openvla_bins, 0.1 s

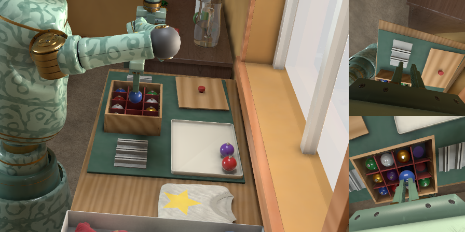R -133 -99 1846, -9 86 51, 0 51 -86, 10. L -97 -304 2084, -9 86 51, 100 8 5, 20. Base. Camera 1768, 9 -86 -51

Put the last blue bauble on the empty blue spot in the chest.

127 134 132 128 128 128 17 128 128 128 128 128 128 47 128 128 128
